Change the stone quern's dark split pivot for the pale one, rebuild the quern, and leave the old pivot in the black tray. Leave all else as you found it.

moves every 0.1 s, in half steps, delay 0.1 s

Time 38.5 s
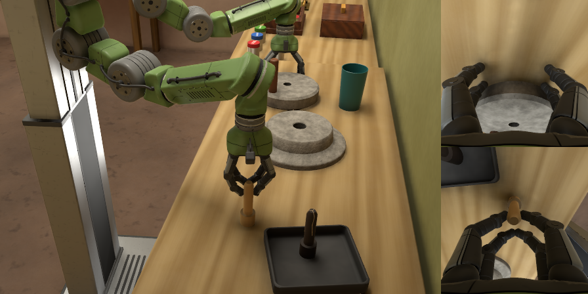C532 R515650455500600500400500500014t518485646i518515646m482506646r482495646e452604496 L553668636500599488600500500101t518559646i518442647m482442647r482559647e479616624

Ri500465480m500469479r500531479
Rt500524488m500468479
R498496501t500525487i500464479m500467478r500533477
R498480501i500463478m500467477
R499462504i500463477m500466476r500534476
R506454521t500526486i500462477r500534475
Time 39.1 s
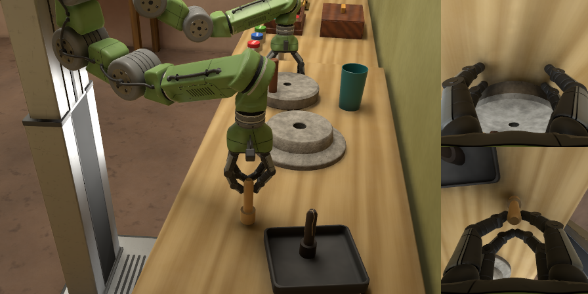C532 R515647455500600500400500500013t518486646i518515646m482505645r482496645e452603496 L553668636500599488600500500101t518559646i518442647m482442647r482559647e479616624

R517454545
R529458569
R538464587
R543468596
R543472598
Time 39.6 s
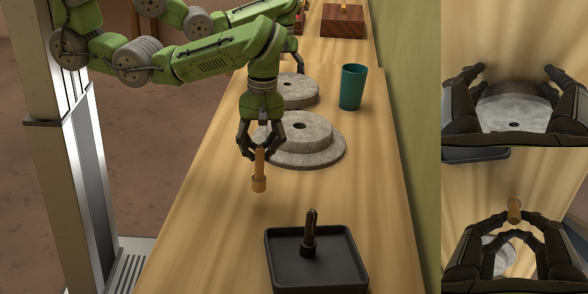C532 R523636471500600500400500500013t518486646i518515646m482505645r482496645e455597500 L553668636500599488600500500101t518559646i518442647m482442647r482559647e479616624

R543474598
R543476598
R543480596
R543482598
R543484598e539478532 Le502500501
